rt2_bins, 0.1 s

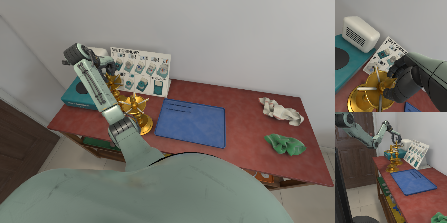R 471 612 277, 3 0 -100, 96 29 2, 35, tips 19 28 149, 31 82 150, 8 83 150, -13 48 76. Base. Head 28 57. Camera 92 33 844, 48 26 -84, 47 -88 0

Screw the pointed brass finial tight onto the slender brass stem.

0 128 128 127 129 128 157 179 128 128 128 128 128 128 128 128 128 128 128 129 128 128 128 128 128
